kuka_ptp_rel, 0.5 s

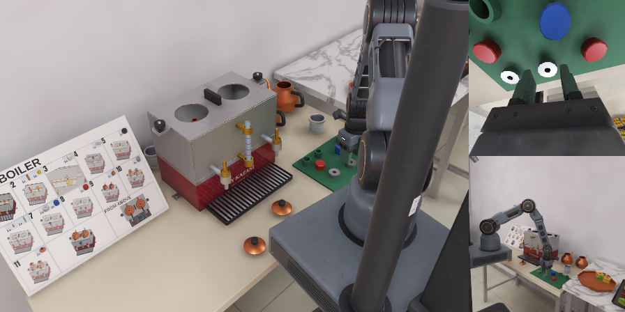R joints 42 52 107 -1 21 -40, 373 -282 781, 0 0 -100, -2 -100 0, 44. Torso joints 544. Base. Camera -268 540 1604, 66 -40 -63, -55 -83 -5

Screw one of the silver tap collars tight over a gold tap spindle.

PTP_REL {A1 0.03, A2 3.27, A3 -1.57, A4 -0.03, A5 -1.67, A6 0.01}
GRIP(50.8)
